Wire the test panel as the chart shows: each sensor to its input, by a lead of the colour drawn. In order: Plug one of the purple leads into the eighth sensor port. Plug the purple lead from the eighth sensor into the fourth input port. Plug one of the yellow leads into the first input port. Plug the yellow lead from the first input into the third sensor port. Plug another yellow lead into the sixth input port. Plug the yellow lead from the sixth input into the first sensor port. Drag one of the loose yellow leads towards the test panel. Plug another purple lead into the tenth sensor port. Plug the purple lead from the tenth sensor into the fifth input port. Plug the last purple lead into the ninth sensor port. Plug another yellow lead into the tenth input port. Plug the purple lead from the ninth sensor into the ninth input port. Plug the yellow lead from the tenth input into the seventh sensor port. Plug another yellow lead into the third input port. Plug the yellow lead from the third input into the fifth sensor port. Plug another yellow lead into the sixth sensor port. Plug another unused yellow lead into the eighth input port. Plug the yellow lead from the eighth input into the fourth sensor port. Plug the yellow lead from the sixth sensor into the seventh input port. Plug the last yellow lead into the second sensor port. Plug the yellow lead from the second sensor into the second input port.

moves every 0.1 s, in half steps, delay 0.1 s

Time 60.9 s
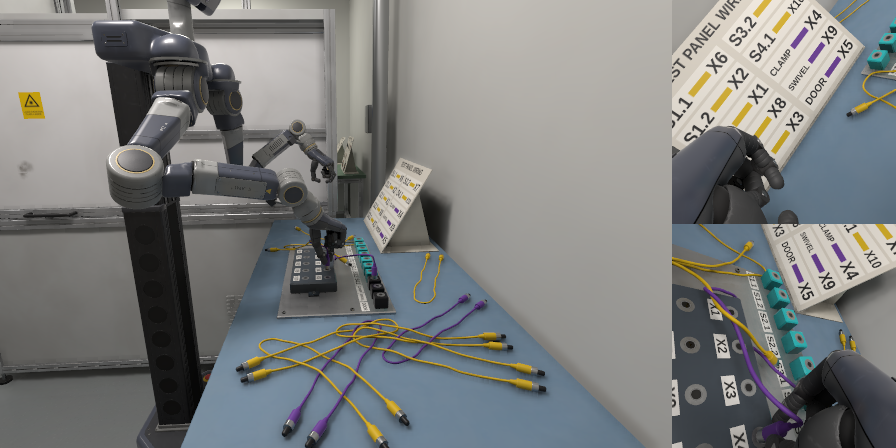C514 R490579479507600499562497578002t514534623i516556626m507546563r490543556l478542551e404518424 L483552616500600500407500537010t517471607i517435608m507457574r490460566l479461559e404547607

R497518497
hold
hold
hold
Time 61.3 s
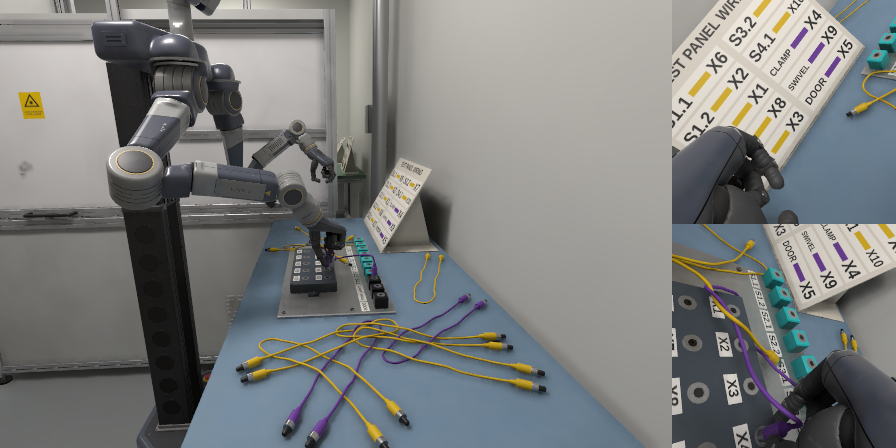C514 R490580480508600499562496578002t514534623i516556625m507546563r490543556l478542551e404518424 L482552616500600500407500537010t517471607i517435608m507457574r490460566l479461559e404548607

hold
hold
hold
hold
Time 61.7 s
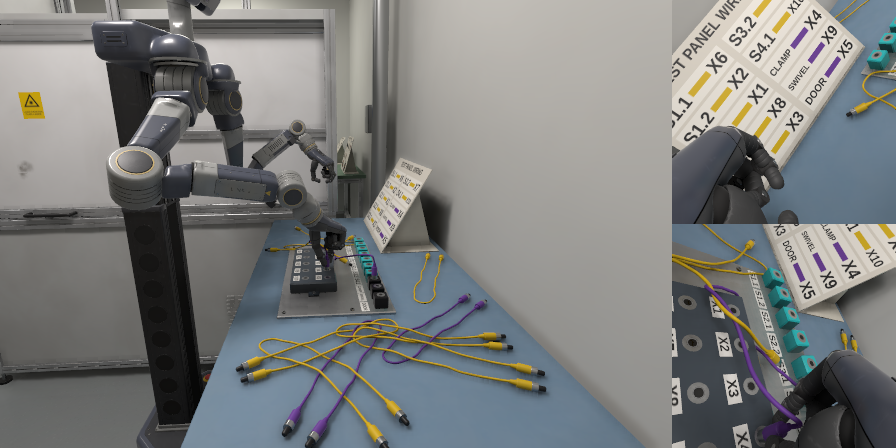C514 R490580480507600499562496578002t514534623i516556625m507546563r490543556l478542551e404518424 L482552616500600500407500537010t517471607i517435608m507457574r490460566l479461559e404548607

hold
hold
hold
hold
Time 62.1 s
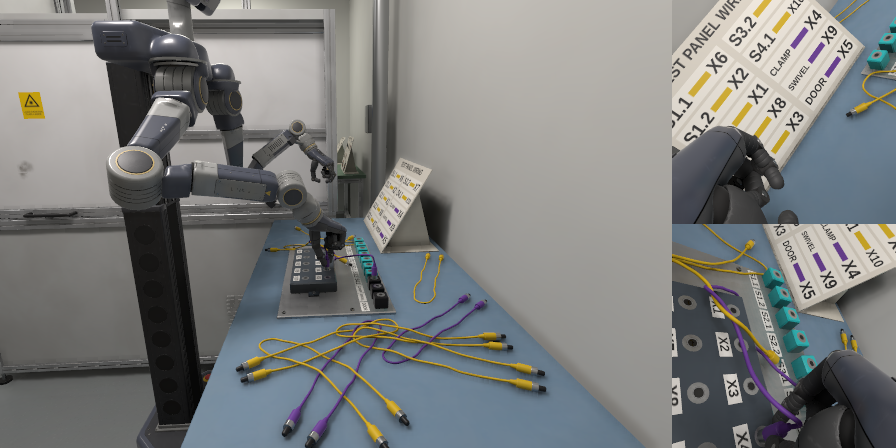C514 R490580480507600499562496578002t514534623i516556625m507546563r490543556l478542551e404518424 L482552616500600500407500537010t517471607i517435608m507457574r490460566l479461559e404548607

hold
hold
hold
hold
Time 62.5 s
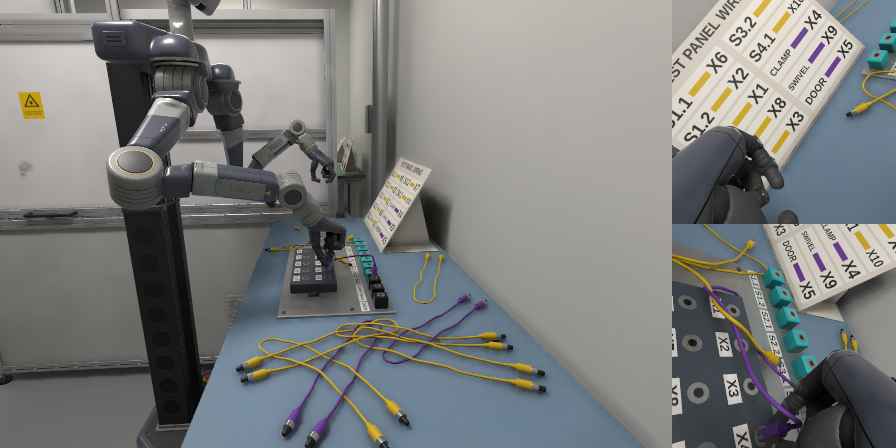C514 R490580480507600499562496578002t514534623i516556625m507546563r490543556l478542551e404518424 L482552616500600500407500537010t517471607i517435608m507457574r490460566l479461559e404548607

hold
hold
hold
hold
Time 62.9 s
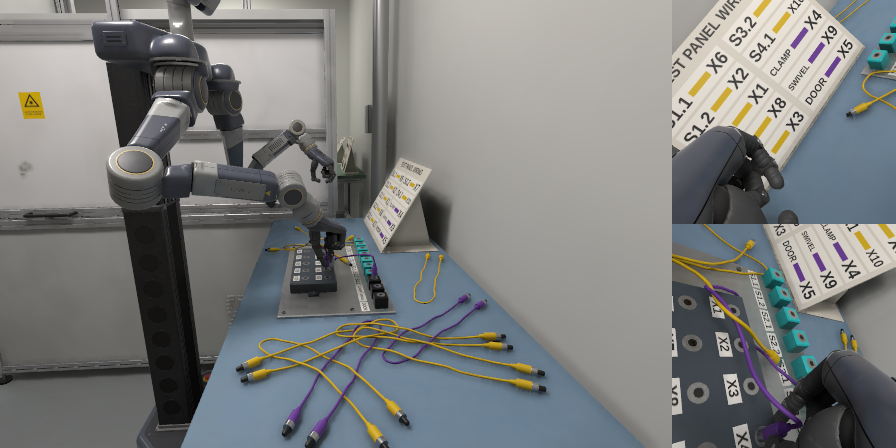C514 R490580480507600499562496578002t514534623i516556625m507546563r490543556l478542551e404518424 L482552616500600500407500537010t517471607i517435608m507457574r490460566l479461559e404548607

hold
hold
hold
hold
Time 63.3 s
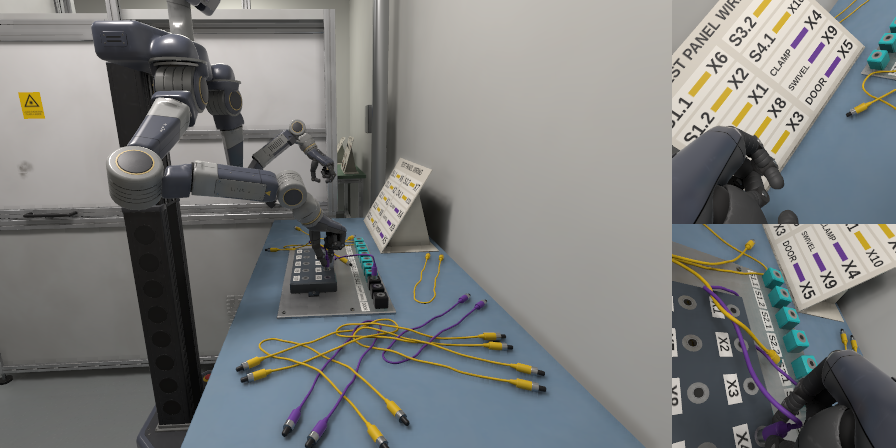C514 R490580480507600499562496578002t514534623i516556625m507546563r490543556l478542551e404518424 L482552616500600500407500537010t517471607i517435608m507457574r490460566l479461559e404548607

hold
hold
hold
hold
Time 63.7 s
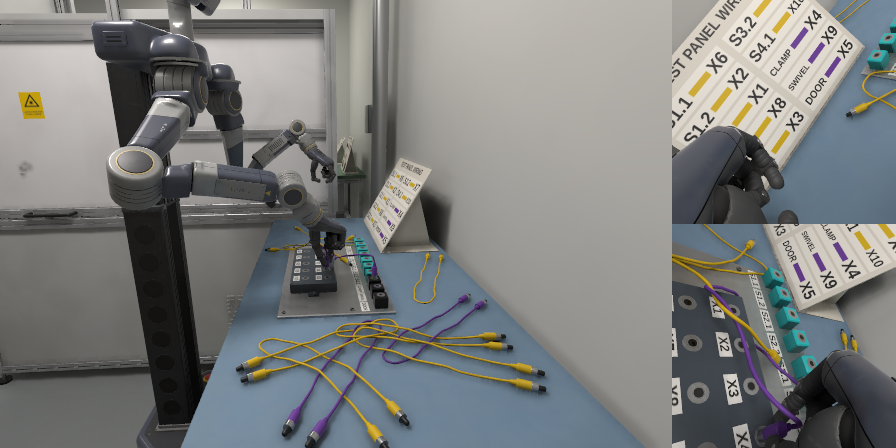C514 R490580480507600499562496578002t514534623i516556625m507546563r490543556l478542551e404518424 L482552616500600500407500537010t517471607i517435608m507457574r490460566l479461559e404548607

hold
hold
hold
hold
